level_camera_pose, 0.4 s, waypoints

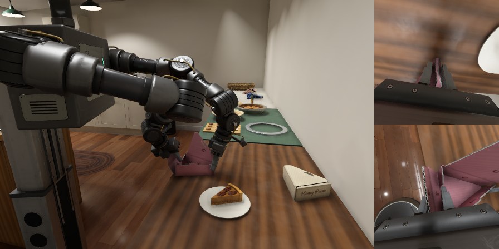R -57 412 864, 41 80 44, 91 -31 -27, 23. L 104 419 811, -24 97 5, -33 -3 -94, 22. Base. Camera 1320, -1 28 96, 100 2 0
R486603466541580544591469473023 L526605453476597505467497406022 B500500500

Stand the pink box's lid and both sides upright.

R486603466540581544591470473043 L526605453477597506466497406020
